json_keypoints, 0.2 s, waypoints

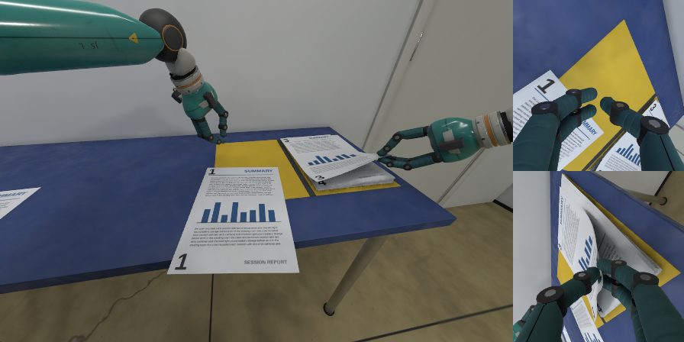R 578 -332 820, 59 51 -63, -47 -43 -78, 0, tips 0 -7 147, 12 6 148, -12 6 148. L 645 101 844, 36 -24 -90, 77 -48 43, 3, tips 0 11 145, 12 -10 147, -12 -10 147. Base. Head 0 35. Camera 196 0 1037, 82 0 -57, 0 -100 0
{"right": {"points": [507.7, -392.5, 896.2, 582.7, -327.4, 828.2, 573.4, -335.9, 812.7], "thumb": [0.0, -6.8, 147.4], "index": [11.5, 6.1, 148.2], "middle": [-11.5, 6.4, 148.3]}, "left": {"points": [602.0, 129.8, 952.9, 653.6, 95.8, 849.4, 635.9, 106.8, 839.5], "thumb": [0.0, 10.5, 145.0], "index": [11.5, -9.7, 146.9], "middle": [-11.5, -9.5, 146.6]}, "base": [0.0, 0.0, 0.000], "head": [0.000, 0.611]}

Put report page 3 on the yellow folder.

{"right": {"points": [504.1, -398.0, 878.3, 577.0, -335.1, 805.9, 567.2, -344.1, 791.0], "thumb": [0.0, 0.0, 144.5], "index": [11.5, 0.2, 145.9], "middle": [-11.5, -0.4, 145.5]}, "left": {"points": [602.0, 130.1, 952.8, 654.1, 95.7, 849.6, 635.5, 107.4, 839.2], "thumb": [0.0, 10.7, 145.1], "index": [11.5, -9.6, 146.9], "middle": [-11.5, -9.2, 146.5]}, "base": [0.1, -0.2, 0.000]}
